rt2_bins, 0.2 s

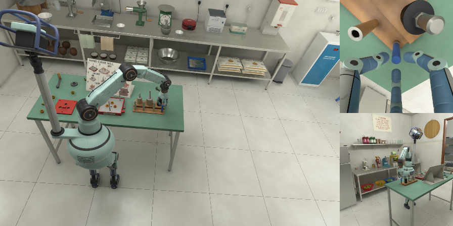R 286 -535 110, 0 0 -100, 24 -97 0, 29, tips 0 -22 146, 19 11 147, -20 11 147. Base. Camera -1055 -401 1437, 68 -11 -73, -3 -99 11

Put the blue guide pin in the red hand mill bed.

0 128 128 117 128 128 126 222 128 132 128 124 126 128 132 126 128 128 128 128
